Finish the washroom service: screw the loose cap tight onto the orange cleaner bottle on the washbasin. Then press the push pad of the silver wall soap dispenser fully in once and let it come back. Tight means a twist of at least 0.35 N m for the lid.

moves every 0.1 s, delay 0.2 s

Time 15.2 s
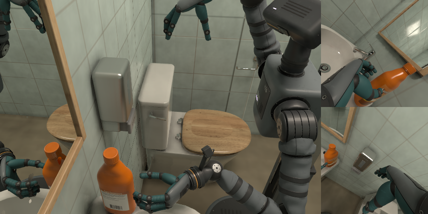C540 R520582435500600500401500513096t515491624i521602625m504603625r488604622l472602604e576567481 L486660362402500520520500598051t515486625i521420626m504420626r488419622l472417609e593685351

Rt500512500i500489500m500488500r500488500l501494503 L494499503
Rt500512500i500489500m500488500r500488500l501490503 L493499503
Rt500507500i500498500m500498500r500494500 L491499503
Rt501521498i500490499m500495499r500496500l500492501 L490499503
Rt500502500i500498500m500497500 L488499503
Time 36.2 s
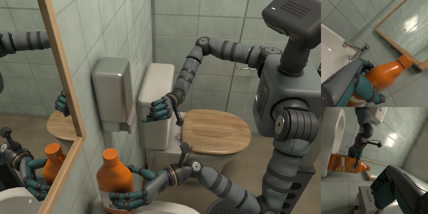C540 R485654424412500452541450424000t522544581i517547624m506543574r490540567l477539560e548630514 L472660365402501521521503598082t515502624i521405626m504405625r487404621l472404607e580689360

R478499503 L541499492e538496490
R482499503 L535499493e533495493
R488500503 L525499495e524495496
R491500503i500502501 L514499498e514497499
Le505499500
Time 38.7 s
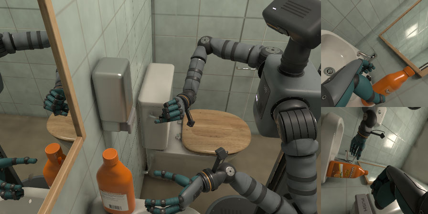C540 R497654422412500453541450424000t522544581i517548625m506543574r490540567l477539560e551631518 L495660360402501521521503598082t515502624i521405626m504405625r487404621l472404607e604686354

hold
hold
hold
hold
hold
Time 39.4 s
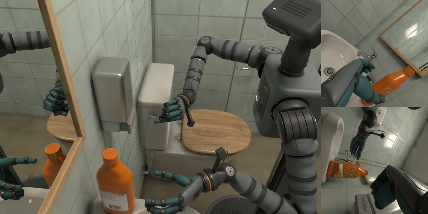C540 R497654422412500452541450424000t522544581i517548625m506543574r490540567l477539560e551631518 L495660360402501521521503598082t515502624i521405626m504405625r487404621l472404607e604686354

done
